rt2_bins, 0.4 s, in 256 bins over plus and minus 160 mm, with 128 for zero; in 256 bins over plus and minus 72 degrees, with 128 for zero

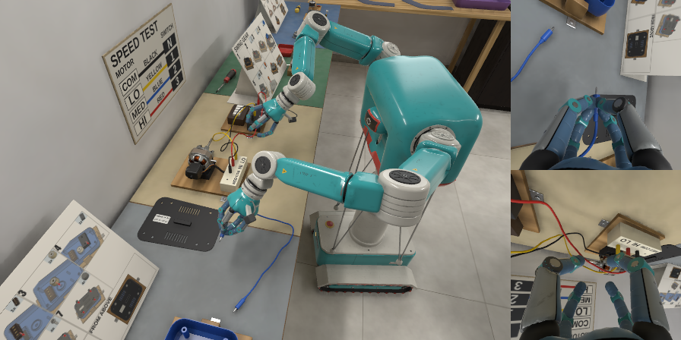R 560 39 144, 71 11 -70, 32 83 46, 46, tips 0 -30 123, 30 0 123, 0 29 123, -30 0 123. L 624 455 128, 52 35 -78, 50 61 61, 4, tips 0 5 122, 5 0 122, 0 -12 121, -12 0 121. Base. Camera 529 920 823, 2 -70 -71, -100 -3 -1

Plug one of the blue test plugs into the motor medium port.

0 128 128 128 128 128 128 161 128 128 128 128 128 128 128 128 128 128 128 128 133 53 142 85 118 159 255 128 128 128 128 128 128 128 128 128 128 128 128 128 128 128
